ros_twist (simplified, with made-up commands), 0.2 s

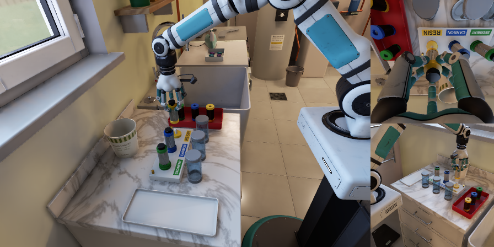R 640 -195 191, -1 0 -100, 87 50 0, 33, tips 0 -23 146, 24 -7 146, 15 20 146, -14 20 146, -22 -7 145. Base. Camera 479 557 650, 12 -80 -59, -99 -9 -8

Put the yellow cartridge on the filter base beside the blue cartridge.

twist: {linear: {x: 0.004, y: -0.010, z: -0.069}, angular: {x: 0.00, y: 0.00, z: 0.00}}
gripper: {position: 0.018}
thumb: {thumb_x: 0.000, thumb_y: 0.000, thumb_z: 0.000}
index: {index_x: 0.000, index_y: -0.006, index_z: 0.000}
middle: {middle_x: -0.005, middle_y: 0.000, middle_z: -0.005}
ring: {ring_x: 0.007, ring_y: 0.001, ring_z: 0.000}
little: {little_x: 0.000, little_y: 0.000, little_z: 0.005}
cmd_vel: {linear: {x: 0.000, y: 0.000}, angular: {z: 0.00}}
